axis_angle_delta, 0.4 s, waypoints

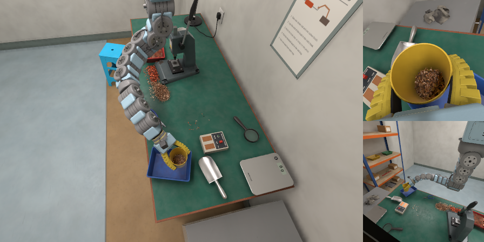R 658 98 123, 51 65 -57, 74 -67 -10, 70. Base. Camera 894 75 844, -52 3 -85, 1 100 3

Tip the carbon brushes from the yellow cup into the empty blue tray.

position: -0.7 0.5 0.2; rotation: 0.66 0.67 -0.35 24.1; gripper: 6.4
base: 0.0 0.0 0.0
